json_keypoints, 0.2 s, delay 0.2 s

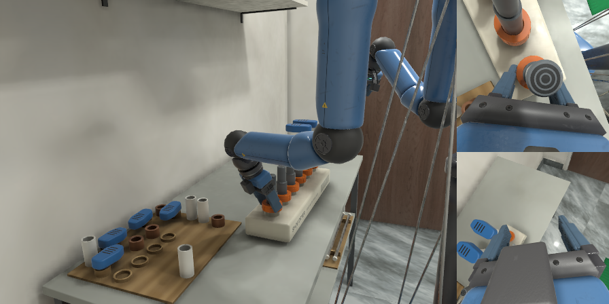R 488 -397 371, 65 -29 -71, -40 -91 0, 94. L 379 133 102, -4 -45 -89, -100 8 1, 58. Base. Camera -384 793 542, 80 -54 -27, -57 -82 -5
{"right": {"points": [410.7, -363.1, 455.4, 511.3, -345.3, 370.5, 465.3, -449.5, 370.6]}, "left": {"points": [384.3, 187.9, 209.0, 340.5, 136.4, 102.4, 418.5, 130.4, 102.0]}, "base": [0.0, 0.0, 0.000]}

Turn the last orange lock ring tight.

{"right": {"points": [411.5, -363.5, 454.9, 512.0, -345.6, 369.9, 466.0, -449.9, 370.0]}, "left": {"points": [431.0, 159.7, 208.1, 365.0, 160.1, 101.3, 406.2, 98.6, 101.2]}, "base": [0.0, -0.1, 0.000]}
